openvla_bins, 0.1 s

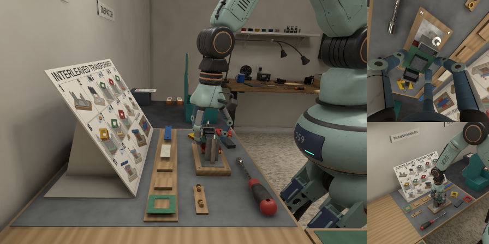R 57 41 637, -9 95 31, -99 -7 -8, 49, tips 0 -54 148, 18 13 149, -18 12 149. Base. Camera 311, 3 -95 -31

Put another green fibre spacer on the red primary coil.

128 133 129 128 128 128 62 128 128 128 128 128 128 128 128 128 128 128 128
